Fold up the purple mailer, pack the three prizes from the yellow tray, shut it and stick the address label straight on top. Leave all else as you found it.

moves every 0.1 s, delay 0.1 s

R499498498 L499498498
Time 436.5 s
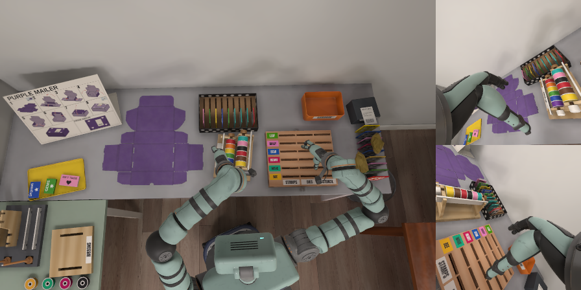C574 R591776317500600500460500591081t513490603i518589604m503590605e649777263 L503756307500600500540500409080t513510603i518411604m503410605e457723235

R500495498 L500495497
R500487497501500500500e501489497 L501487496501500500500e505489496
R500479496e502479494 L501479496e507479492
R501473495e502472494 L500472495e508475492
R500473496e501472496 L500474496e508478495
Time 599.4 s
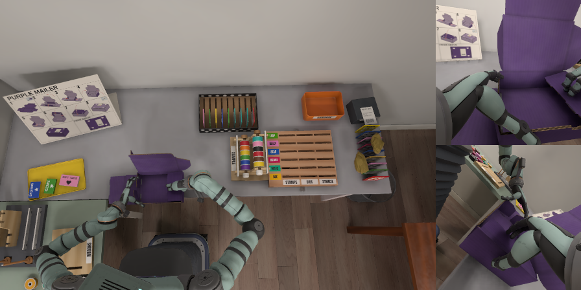C574 R452837293483599499401483499055t513506605i517574605m503573605e535803247 L409836289572567521528500404080t521530590i520394593m503389592e321814220

R502509500500499495500t500509499i500495500m500496499
R502508500501500495500t500503500i500498500m500498500
R502506500500500495500t500504500i500495500m500494501
R502505500500500495500
R501504500500500495500t500505500
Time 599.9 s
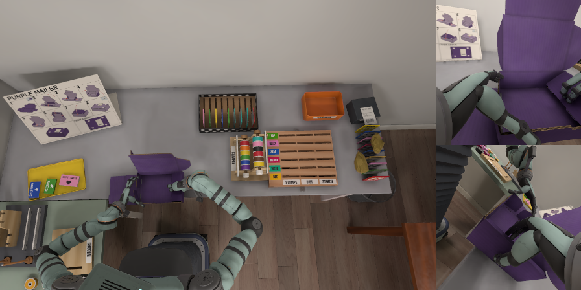C574 R453841293493600500400493498041t513515604i518568605m503567605e534802249 L409836289572567521528500404080t521530590i520394593m503389592e321814220

R501504500500500496500t500505500i500496500m500495500
R501503500500500497500t500505499i500496499m500495499
R501503500500500497500t500505499i500496499
R502503500t500505499i500496500m500496500 Lt492497502m501503501
Rt500505499i500496500m500496500
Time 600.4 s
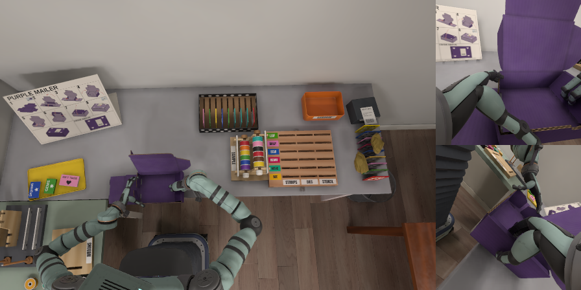C574 R454843293498600500400498498029t513520604i518562605m503562604e533801250 L409836289572567521528500404080t521530590i520394593m503389592e321814220

R502502499t500506499i500496500m500496500
R502502500500499500500t500507499i500495499m500496500
R502502500t500508499i500495499m500496500 Lt492496503
R502503500t501508499i500494499m500495500 Li498501500m501503502
R502503500t501509498i500494499m500495499
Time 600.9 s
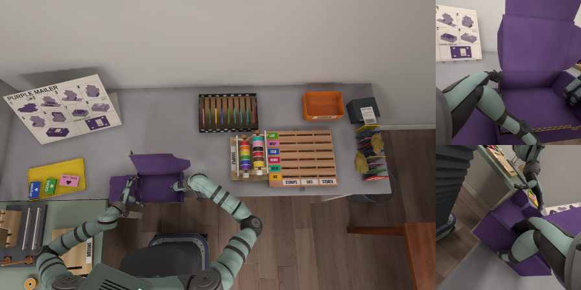C574 R455843293498600500400498497022t513524603i518559605m503559605e534801249 L409836289572567521528500404080t521530590i520394593m503390591e321814220

R502503500t501509498i500493499m500494499
R503504500t501511497i500492498m500494498
R503504500500499501500t501511497m501493498 Lt492495504i498500501m501503502
R504503500499499506500t501512497i499491498
R504502500499500511500
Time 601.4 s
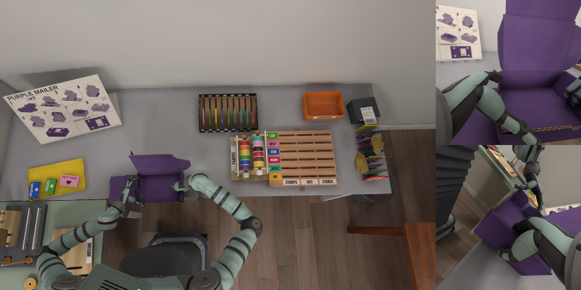C574 R455843293494600500400494496019t514526603i518558605m504558605e534802248 L409836289572566521528500404080t521530590i520394593m503390592e321814220

R504501500500501513500t501513496i499489497m500492498
R504500500500501513500t501513496i500487497m500490498 Lt491497502i497500499
R502500500500500508500t501513496i500487496m500490497 Li497499499
Rt501513496i500487496m500490497 Lt491498502m501502501
Rt501514495i500488496m500491497
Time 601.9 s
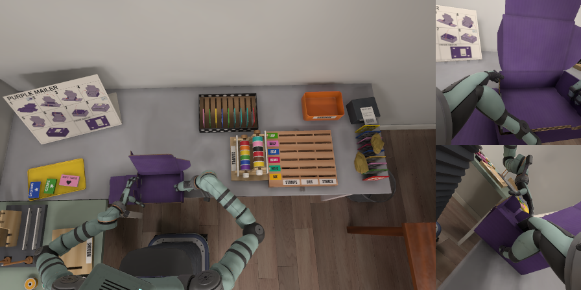C574 R457844293478598500403478496009t514531602i518552604m504552604e536806243 L409836289572567521528500404080t521530590i520394593m503390592e321814220

Rt501515494 Lt492498501m501502501
Rt502517493i499490496m500493497 Li498499499
Rt502517493i499490496m500493497
R497500499499500494500t502518493i499489496 Lt492498501
R496501499500500488500t502519492i500488495m501492497 Lt492498502
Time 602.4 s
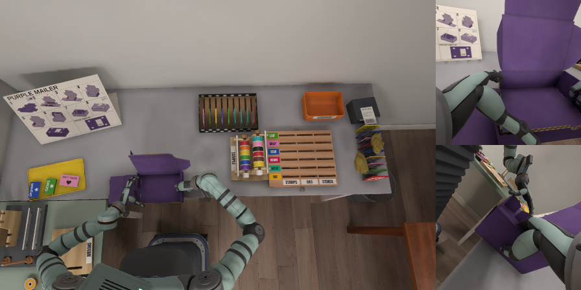C574 R457844293482598499402482497004t513533602i517549603m503550603e536805244 L409836289572567521528500404080t520531590i520394593m503389592e321814220

R497500499500500496500t503520491i500487495 Lt493497503i498500500
R499498499499500508500t503521490 Lm501503502
R500498499500500510500t503522489i499487494m500491496
R499498499500500505500
Rt503523488i498485493m500490495 Lt492497502
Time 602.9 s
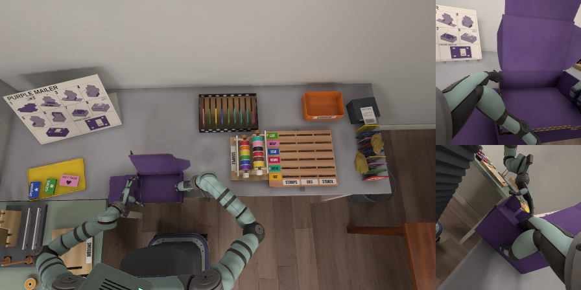C574 R457844293478598499402478497004t514533602i519549604m503549604e536806243 L409836289572567521527500404080t521530590i520394593m503389592e321814220

R498498499500500501500t503524488
L501503500t492496503i498502501m501504502
R498499500500498496500 L501493500501502502500t493489507i497507504m501507503
R497500500500496491500 L502481500500506504500t494479512i497514507m501511505
R497500500501495489500 L502478500500510505500t498470513i498519508m501513505
R498501499501495488500i499483492 L502484499500514507500t500474509i499516505
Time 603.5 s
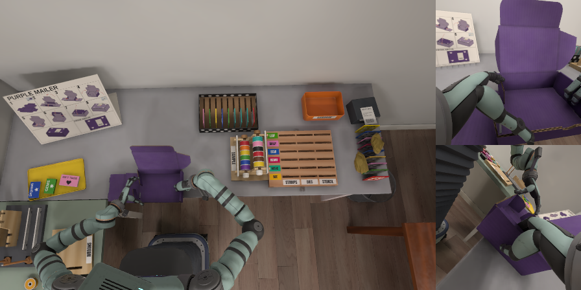C574 R456844294489599499401489491003t514534602i518550604m503549604e535803247 L410830289570570514519501402080t514513600i517406599m503399596e318808225

R499501498501497492500 L503489499499516509500t500479505i500512503m500507502
L503490499499516509500t498522490i501488497m500494500
R501501499500500499500 L505491500500516508500t498523493i501490500m500498503
Rt502526486i493487494 L507492501501516508500t499516496i501497502m500504506
L505495501501510505500t500500501i500509505m500510507
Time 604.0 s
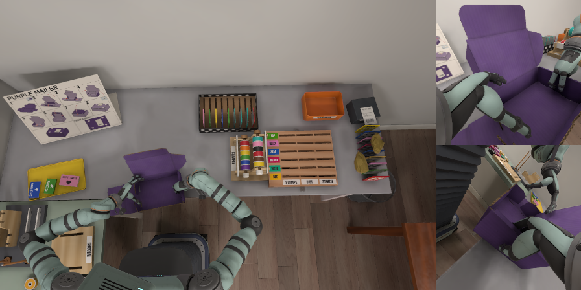C574 R456844294497600500401497489003t514532603i522547603m504549604e534801250 L412826289558581494487502401080t513518599i518407602m503404602e316793237

Li500513504m500512505
Lt500496502i500511502m500512502
R500499499 Lt500496503i500509501m500512501
Ri496485493m501489495 Lt500495502i500510500m500512500
Lt500490502i500512500m500513500
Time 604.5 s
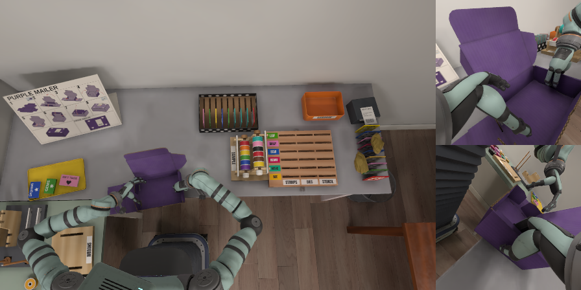C574 R456844294497600500401497489004t514533602i520548604m504549604e534800250 L412826289557582493486502401078t513512603i518422605m503420605e316792238

R500499499 Lt500486502i500511500m500512500
Lt500487501i500512500m500512500
Lt500490500i500511500m500512500
Lt500494499i500505500m500510500
Lt500491499i500505500m500505500
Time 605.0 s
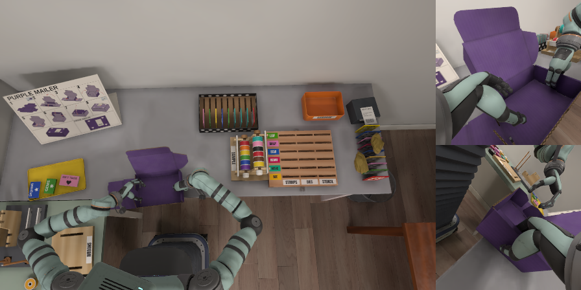C574 R456844294497600499401497489003t513533602i516549604m505549604e534800250 L412826289557582493486502401044t513495605i518439605m503438605e316792237

R501501499 L500498498500501501500t500489500m500503500
L504497499502505503500t500489500
L510497503504511504500t500495500i500505499m500502500
R501501499 L515497507506514505500t501482496i499513496m500507498
L517497508506516506500t500497500i500499500m500501500
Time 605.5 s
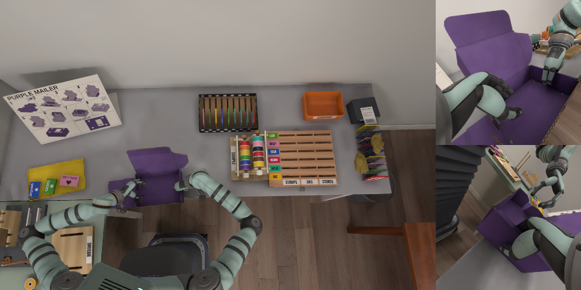C574 R456844293497600500401497489003t513533602i516549604m505549604e534801250 L416825290551585490472506404025t513482604i518446604m503442605e318789242

L517498507506516507500t500494499i500501500m500501500
L517497507507516506500t499504501i501492502m500497501
L516497506507516506500i500496501
L516497506506516506500
L517497507506516506500
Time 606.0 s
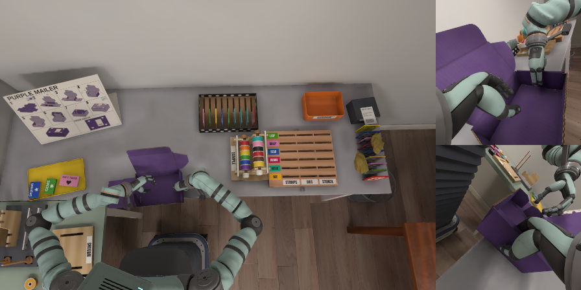C574 R456844293497600500401497489003t513533602i516549604m505549604e534801250 L424825295537592487443511419025t513480604i518442605m503442605e327784253

L517497507507516506500
L516498506507516506500
Rt504524487m499489494 L516498506506515506500
L517497506506515506500
L517498506507516507500
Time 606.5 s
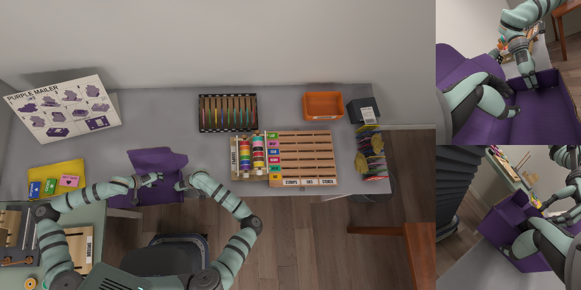C574 R456844293497600500401497489003t513533602i516549604m503549603e534801250 L433824299522597489420512442026t513480604i517442606m503442605e337779262

L518499506507516507500
L519500505506515508500
L520502504506515509500
L521502504506514509500
L522502504506514509500
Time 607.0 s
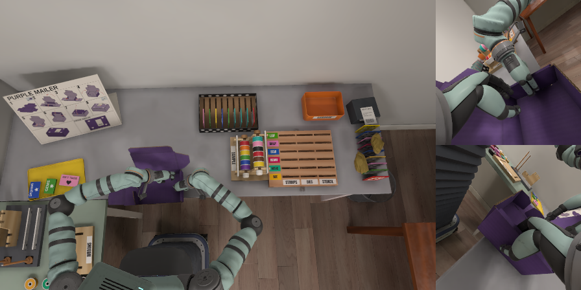C574 R456844293497600499401497489003t513533602i516549604m502548603e534801250 L444826302504600497405503469026t513480604i517441606m503442605e353776269

L522503504507514509500
L517503502506512507500
L508500501
Rt503524487m502491495 L501499499501501501500
hold
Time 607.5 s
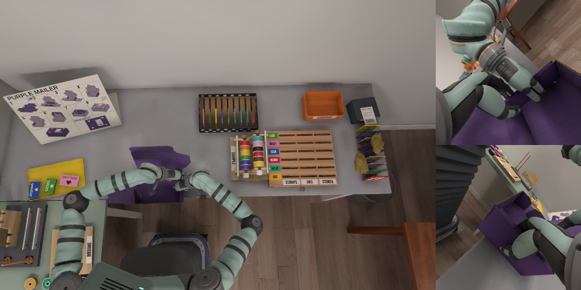C574 R456844293497600499401497489003t514533602i516549604m503548603e534801250 L451827304494600505401494485026t513480604i517441606m503442605e363775272

hold
hold
hold
Rt502524488i501484492m500490495 L499498499
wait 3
L499502500
L499505500499500499500
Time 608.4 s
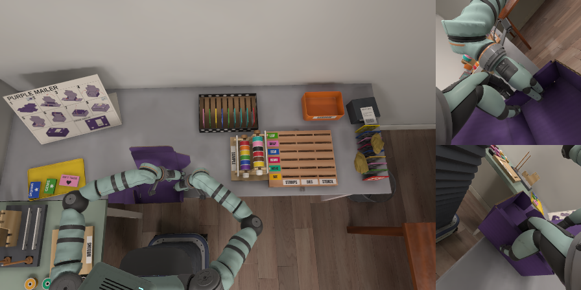C574 R456844293497600499401497489003t513533602i514548603m504548603e534801250 L450827304494600505401494485026t513480604i517441606m503442605e363775272

L499507500
L499507499
L497508499
L496510499
L496511500
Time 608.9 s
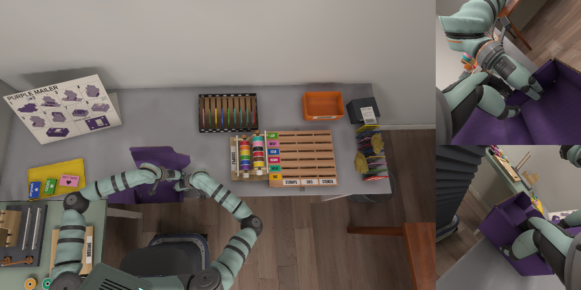C574 R456844293497600500401497489003t513533602i514549603m504548603e534801250 L450829304496600504401496485025t513480604i517443605m503442605e363777271

L495513500i501498501
hold
hold
Rt502524488i502483492
Li501498502
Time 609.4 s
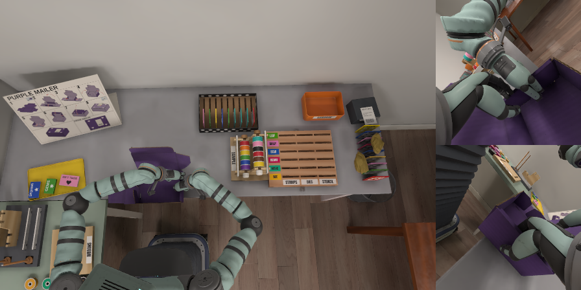C574 R456844293497600500401497489003t513533602i515549603m504549603e533801250 L450830304497600504401498485025t513480604i518442604m503442605e362778271

Rt501523488i500484493
R500500498500499500500t500524487i494490495
R500500499 Li500493503m500498501
Ri499486493m499488494 Li500492503
Li500491503m500497501
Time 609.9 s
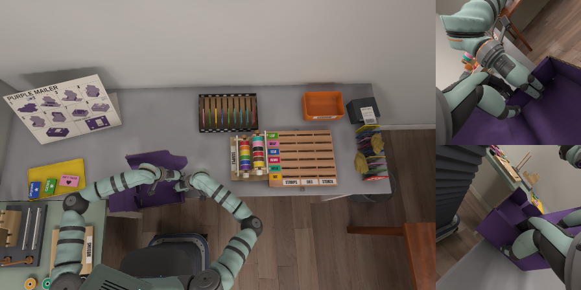C574 R457844293497600500401497488004t512534602i517550604m505550604e534801250 L450830304497600504401497485023t513480604i518446604m504443605e362778271

Rt502522489i500484493 Li500490502
Rt503521490m501489494 Li500489502
Rt501511496i500492497m501494497 Li500488502
Rt499500500i498500500m501500500 Li500487502m500498501
Rt499500500i497501500m500501500 Li500487502
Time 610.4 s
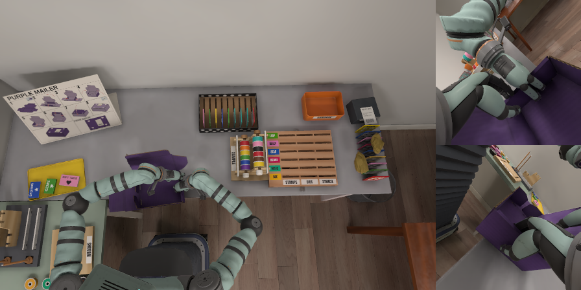C574 R456844293497600500401497488005t513532603i519550604m503550604e533801250 L450830304497600504401497485024t513480604i518445605m504441605e362778271

Rt499499499i499502500m500502500 Li500486502
Li500486502
Ri499501500 Li500486502
Rt500501500i499500500 Li500485502
Rt500502500i499498500m500499500
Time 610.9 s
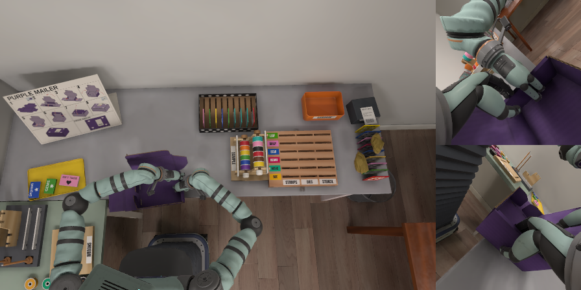C574 R456844293497600500401497488009t512530602i517552604m503552604e533801250 L450830304497600504401497485025t513480604i518444605m504440605e362778271

Ri500497500 Li499484502
Lm500500501
Li499484502
Rt500503499i500498499 Li499483502m500501501
hold
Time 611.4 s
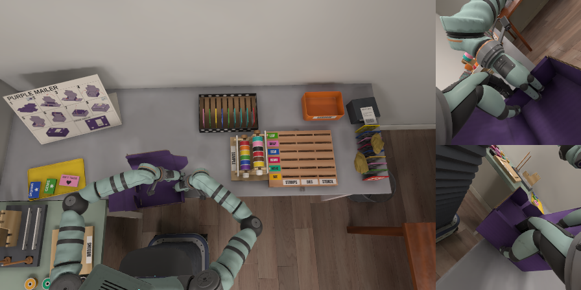C574 R456844293497600500401497488007t512531602i517550604m503551604e533801250 L450830304497600504401497485026t513480604i518443605m503440605e362778271

L498505501m500502501
Rm500501500 L498494501i500483502
R498498500500502500500t500494500i499506500m500507500 L499490501m500501500
R497494498501504499500t500489501i500511500m500509500 L500491499i500503500m500500499
R497494496501504499500t500485502i500512501m500508501 Li500512499
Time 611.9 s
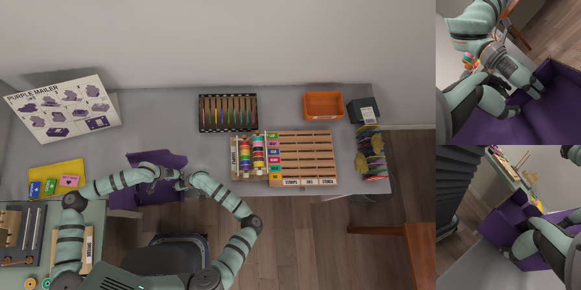C574 R456843294497600500400497491016t512527602i516554604m503556604e534800250 L449827305495600504401495485033t513480604i517427607m503441606e362775272

Rt500490502i501507501 Li500513498
Rt500495501 Li501509499
R499499500
Rm501501500 Li500502500
hold
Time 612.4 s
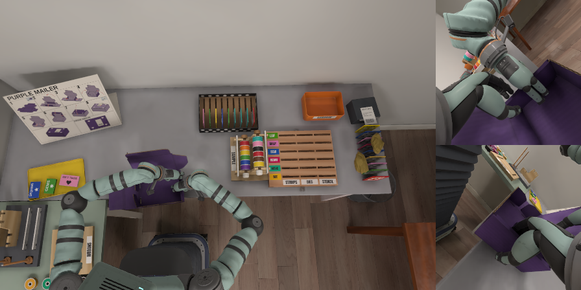C574 R455843293498600500400498493031t512517604i517561605m503561605e534800250 L449827305494600504401495485026t513480604i518441606m503441605e362775271

hold
hold
R500499498
R500499498500500499500
R500499498
hold
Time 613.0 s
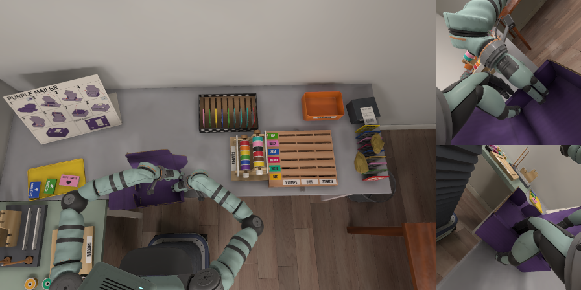C574 R456843293498600500400498493032t512517604i517561605m504561605e534800250 L449827304494600504401495485026t513480604i517441606m503441605e362775271

hold
R500495499 L497498498t500501500i500499500m500499500
R499477500500500498500 L483496495498496497500t500502500i500497500m500498500
R496460502500501496500t501497500i500504500m500504500 L467493491497491494500t500503500m500497500
R486462504500506497500t501491500i500509500m500509500 L455495488498492494500t500504500i500496500m500496500
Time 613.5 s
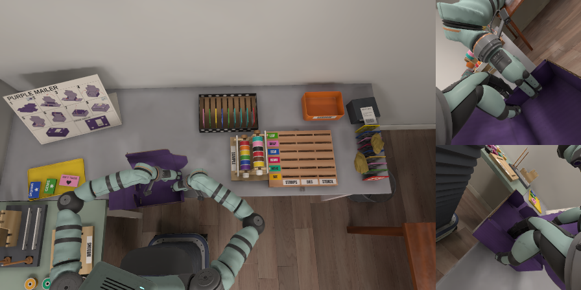C574 R455832294502600501400502495035t512516604i517563605m504563605e535794253 L440825302500600501403500477030t513482604i518439606m503439605e353775269

R474472505500510499500t501486500i500514500m500514500 L450498485499496497500i500498500m500498500
R465484507500514500500t500486500i500514500m500513500 L450500484500497498500t500505500i500495500m500495500
R463496507500517501500m500510500 L451501485500497498500t500502501i500498500m500498500
R476513507500519502500m498507500 L451503482499498499500t500506501i502496500m500494500
R492530508500521502500m495504500 L452503478500500499500t500503500i504502500m500497500
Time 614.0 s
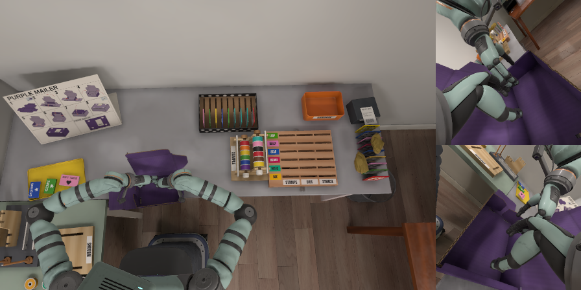C574 R440829296502600501402502519064t513501604i518578605m508578605e526793260 L415825296504600500405504470042t512487605i514431605m503434605e327774256

R498541503499521502500m495502500 L452500480502500499500t500506500i504497500m501494500
R501542499499519502500m498499500 L452500482501498499500t500502500i501500500m500498500
R501532498500511501500 L454505479501497499500t500506500i500495500m500494500
R501520499 L458510474501497498500i500496500m500496500
R500509499500501500500 L466514469500497498500
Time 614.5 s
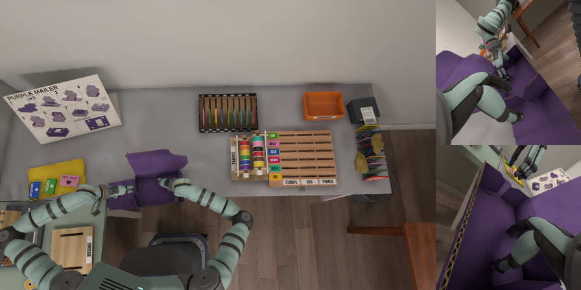C574 R439847297500600500409500542065t513500604i518578605m503578605e525804254 L390828284507600503406508466054t512494605i518427605m503427605e307770234

L472518465500496499500
L475519464500496499500
R503504499m501500501 L479518467500496499500
R511504498500501499500e506504493 L495511482
R519504497500502499500 L511503497500502500500
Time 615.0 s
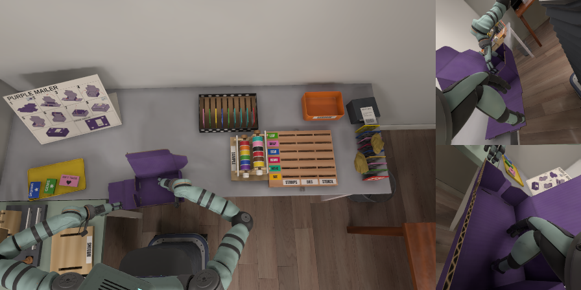C574 R440847297500600501410499544065t512501604i518578605m504579605e526804252 L378838267510599505409511459056t512495605i518426605m503426605e300766218

R524504498499502500500t501500500m500499501 L520499503499503500500
R525504498499503500500 L521498504499503500500e506510517
R524505497499503499500 L520498503500503500500
R524505496499502499500 L519498503
R524505497500502499500t501498501 L519498503500502500500
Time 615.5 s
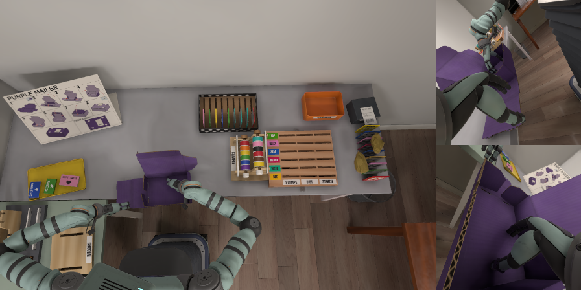C574 R452847296499600500412499548065t513502604i518578605m504580605e535803247 L389838269510599504407511464056t512495605i518426605m503426605e304772226

R524505497500503499500m499497502 L520498504500503500500
R524505497499503499500 L520499504500503500500
R523505497499503500500m499498501 L518499503500502500500
R515505498t500497500i500499501m499499501 L511498502
Rt500503500i500496501m500498500 L504498500501501500500
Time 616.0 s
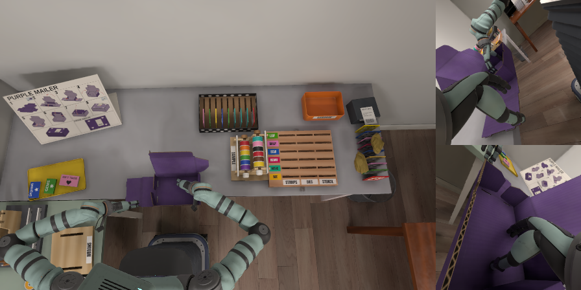C574 R462847295499600501415499552065t513501605i518578605m504578606e542800242 L398837271510599503406510468056t512495605i518426605m503426605e308777233

Rt500510501i500492501m500496500
Rt500517500i500488500m500494500 L500499500500500500500
Rt500520500i500489500m500493500 L501499500
Rt500517500i500492500
Rt500511499i500499500m500498500
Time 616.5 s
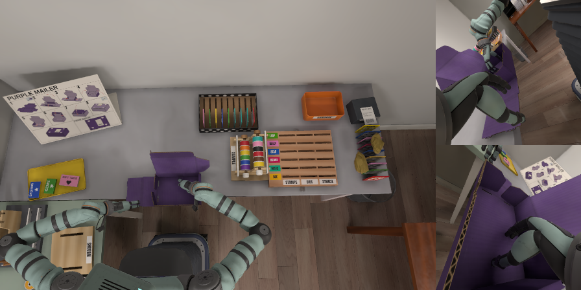C574 R462847295500600500415500552046t513511606i517566606m504573605e542800242 L398837271510599503406511469056t512495605i518426605m503426605e308778233

Rt500502499i500505500m500502500
Rt500496500i500507500m500503500
R502506499t500492500i500508500m500504500
R508506498t500491500i500509500 L504500497500501500500
R516506497t500491500 L508501493500503500500
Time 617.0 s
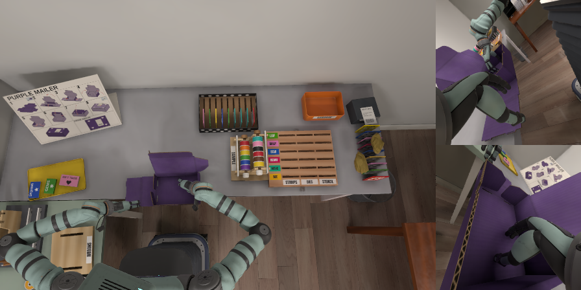C574 R463847295500600500415500552048t513513605i518573606m504575605e543799242 L398838271510599503406511469056t512495605i518426605m503426605e308778233

R521506497t500490500i500504500m500502500 L511501491500505500500
R522506497 L513501491500505501500
R522505497t499491500 L512502492500504501500
R521505497500500500500m500502500 L511502493500504500500
R514505498 L508501495500503500500
